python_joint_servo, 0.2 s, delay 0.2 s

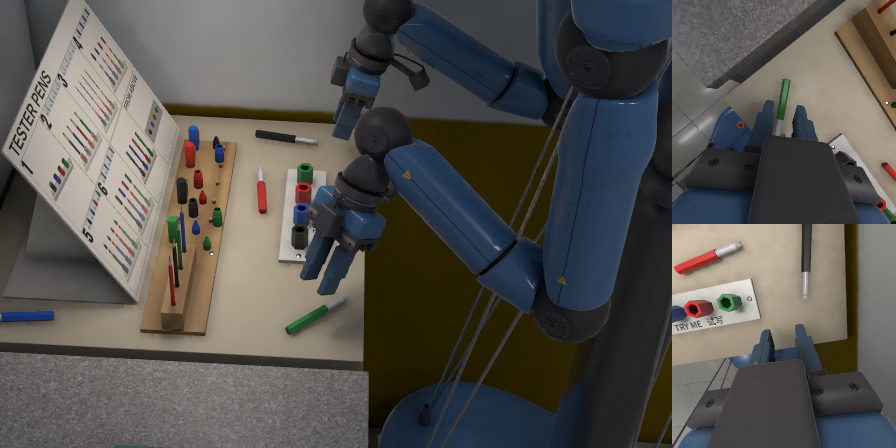R joints 5 -18 139 1 -106 -4, 350 -233 935, 26 0 -97, 0 -100 0, 30. L joints -34 -11 130 -27 -110 65, 371 132 936, 32 29 -90, 68 -74 0, 27. Torso joints 714. Base. Camera 362 1169 1943, -1 -75 -66, -100 -3 5
right.servo_j([0.083, -0.322, 2.424, 0.021, -1.844, -0.073])
right.gripper.move(0.030)
left.servo_j([-0.596, -0.186, 2.267, -0.469, -1.927, 1.138])
left.gripper.move(0.027)
torso.move(0.714)
base.move(0.000, 0.000, 0.000)

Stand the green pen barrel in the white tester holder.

right.servo_j([0.083, -0.321, 2.423, 0.021, -1.843, -0.073])
left.servo_j([-0.679, -0.240, 2.152, -0.566, -1.782, 1.263])
